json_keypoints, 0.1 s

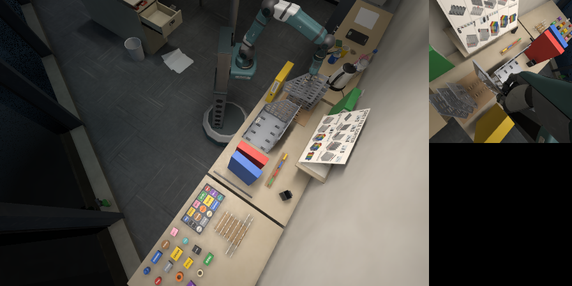R 481 -170 1292, 26 54 -80, -25 -76 -60, 0, tips 20 61 115, 23 72 99, 4 74 105. Base. Camera -101 -1117 2286, -1 37 -93, 100 9 3
{"arm": {"points": [449.1, -234.1, 1387.6, 483.2, -162.0, 1297.5, 478.3, -177.3, 1285.6], "thumb": [20.0, 61.2, 114.9], "index": [22.9, 72.5, 99.1], "middle": [4.4, 74.3, 104.9]}, "base": [0.0, 0.0, 0.000]}

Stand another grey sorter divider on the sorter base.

{"arm": {"points": [419.3, -258.8, 1420.8, 451.4, -186.0, 1330.4, 445.9, -201.2, 1318.5], "thumb": [21.6, 69.2, 109.4], "index": [22.8, 71.0, 99.1], "middle": [4.4, 73.9, 105.2]}}
